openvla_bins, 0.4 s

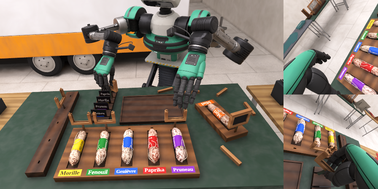R -150 -37 899, 5 81 58, -42 54 -73, 9, tips 15 34 124, 22 59 126, 4 56 125, -13 53 122, -27 55 110. L 139 -3 646, 5 82 57, 49 -52 70, 96, tips 15 12 123, 21 -106 124, 4 -106 125, -13 -107 122, -28 -104 102. Base. Camera 1485, -5 -82 -57

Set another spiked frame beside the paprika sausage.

192 147 96 124 84 98 0 128 128 128 128 128 128 128 128 128 128 128 128 128 128 128 128 128 128 128 128 128 255 128 128 128 128 128 128 128 128 128 128 128 128 128 128 128 128 128 128
